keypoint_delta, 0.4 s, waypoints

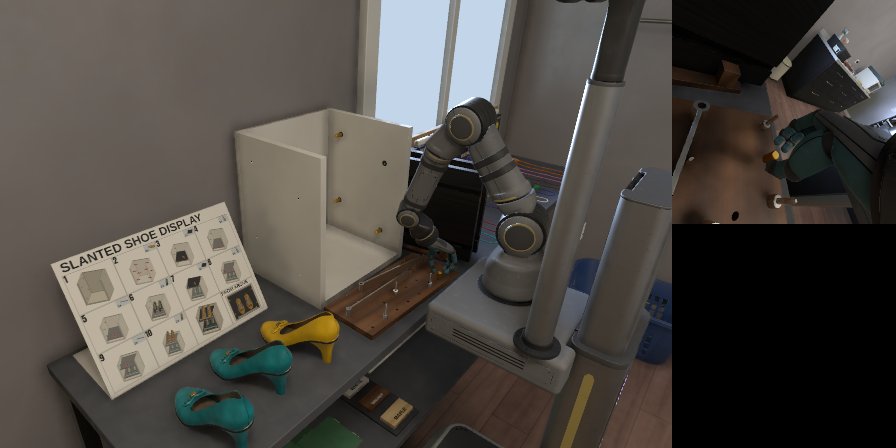R 308 724 1151, 0 100 1, 100 0 6, 22, tips 13 22 105, 20 57 105, 5 56 105. Base. Camera 773, 1 45 89, 100 -2 0

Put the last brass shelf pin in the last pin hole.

R500512500505500501496500501t500500500i500501500m500500500 B500500500
